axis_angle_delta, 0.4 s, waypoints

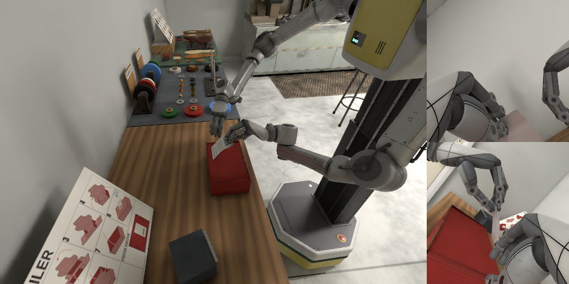R 615 -90 120, 22 43 -88, 26 84 47, 23, tips 15 31 134, 25 70 135, 6 70 135, -11 72 131. L 586 23 181, 87 -1 -50, -50 2 -87, 0, tips 18 -44 134, 25 -56 135, 7 -57 135, -11 -52 131. Base. Camera 719 653 715, -8 -75 -65, -99 13 -2

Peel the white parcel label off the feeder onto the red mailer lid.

right position: 0.0 0.1 0.0; rotation: -0.99 0.05 0.15 0.1; gripper: 2.3; thumb: -0.1 0.0 0.0; index: 0.1 0.0 0.0; middle: 0.0 0.0 0.0; ring: 0.0 0.0 0.0
left position: 0.0 0.2 -0.5; rotation: -0.37 0.08 -0.93 0.9; thumb: -0.2 -1.1 -0.4; index: -0.2 0.6 -0.3; middle: -0.1 0.4 -0.2; ring: 0.0 0.1 -0.1
base: 0.0 0.0 0.0
